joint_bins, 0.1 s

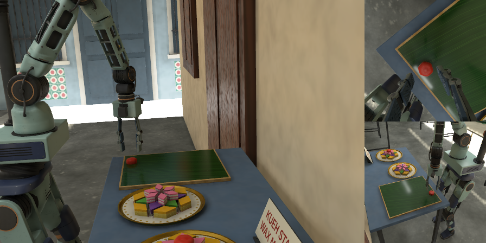R joints 2 28 35 133 -35 28 -10, 329 166 82, 0 0 -100, 95 -32 0, 58. Torso joints 428. Base. Camera 489 -1303 524, 3 97 -24, 100 -5 -5

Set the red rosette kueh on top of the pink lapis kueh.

121 133 120 129 120 122 133 107 128 128 128 128
